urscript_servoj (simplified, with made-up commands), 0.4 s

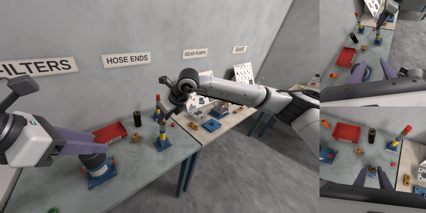R joints 91 44 -81 106 -104 78 37, 552 -142 988, 42 17 -89, 43 -90 3, 37. L joints 73 53 -45 134 -95 87 29, 408 110 1064, 41 -45 -79, -74 -67 0, 56. Torso joints 339. Base. Camera 156 -23 1329, 82 -21 -54, -25 -97 0
right: servoj([1.5857, 0.7596, -1.4138, 1.8418, -1.8170, 1.3638, 0.6452])
right: rq_move(181)
left: servoj([1.2675, 0.9267, -0.7847, 2.3463, -1.6546, 1.5100, 0.4982])
left: rq_move(143)
set_torso([0.339])
set_base([0.000, 0.000, 0.0000])

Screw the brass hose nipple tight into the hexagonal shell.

right: servoj([1.6416, 0.5867, -1.4337, 1.5372, -1.6154, 1.5613, 0.3418])
left: servoj([1.2665, 0.9279, -0.7842, 2.3459, -1.6538, 1.5087, 0.4967])
set_base([0.000, 0.000, -0.0002])
